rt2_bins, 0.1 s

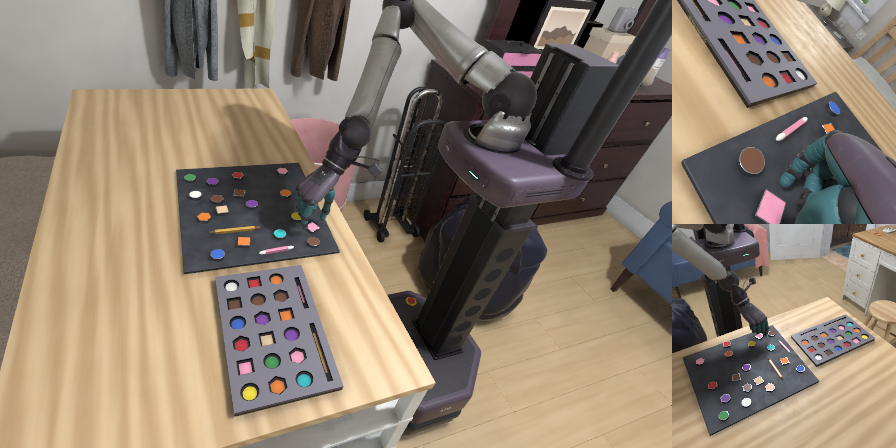R 491 -23 939, 0 0 -100, 90 43 0, 27, tips 15 18 125, 15 76 125, 6 43 74, -10 41 66, -21 39 59. Base. Camera 787 699 1591, -34 -69 -64, -93 33 14

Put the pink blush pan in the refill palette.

0 128 128 126 128 128 128 183 128 128 128 128 128 128 128 128 128 128 128 128 128 128 128 128 128 128
